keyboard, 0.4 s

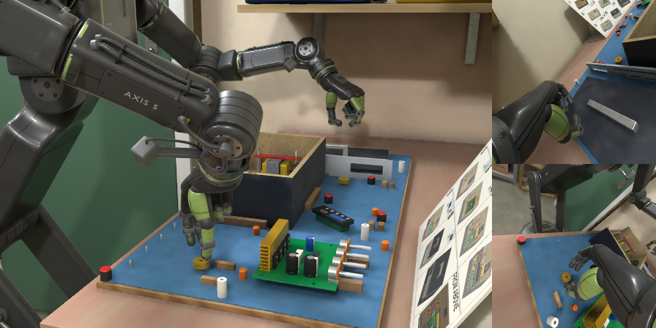R -67 335 717, 0 100 0, -34 0 94, 34, tips 15 22 124, 24 71 125, 6 72 125, -10 40 66, -21 39 60. L 245 303 1306, 11 98 -13, -67 17 72, 11, tips 18 -28 106, 18 -66 108, 6 -43 74, -10 -40 66, -22 -39 60. Base. Camera 390, 0 29 96, 100 1 0

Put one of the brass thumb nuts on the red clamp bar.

R> f2 s1 thumb 0 1 1 index -1 1 0 middle 1 -2 0
